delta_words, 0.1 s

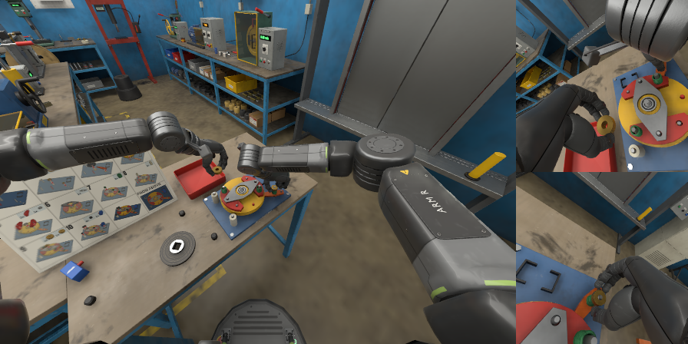R 66 516 430, 1 100 0, 87 0 48, 28, tips 12 25 124, 24 68 126, 6 69 126, -10 42 58, -22 40 53. L -141 413 425, 0 100 0, -56 0 -83, 27, tips 16 -26 124, 24 -68 125, 7 -67 126, -10 -43 56, -22 -42 51. Base. Head 0 45. Camera 579, 0 71 70, 100 0 0

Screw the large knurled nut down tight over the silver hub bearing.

R up 1 ccw 21 close 1t503502500i500498500m500497500r500499506l500499505 L right 0 close 15t501487497i499508498m500505498r500500500l501501501 B500500500
